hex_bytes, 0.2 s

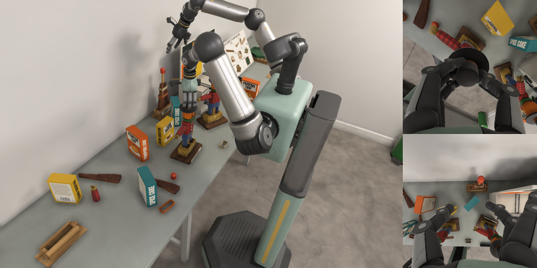R -117 611 1465, -39 91 17, 44 2 90, 62, tips 0 -41 145, 23 102 129, 0 39 147, -23 102 129. L -15 766 1168, 0 100 0, -14 0 99, 35, tips 0 22 143, 23 -16 145, 0 -30 147, -23 -18 145. Base. Camera 1095, 4 63 77, 100 -6 0

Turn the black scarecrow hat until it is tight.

7FE8057FE80080080081D8008008008008008008008008008008008007F17FE8018187EFD30D76800800800800800800800800800800800800800800800
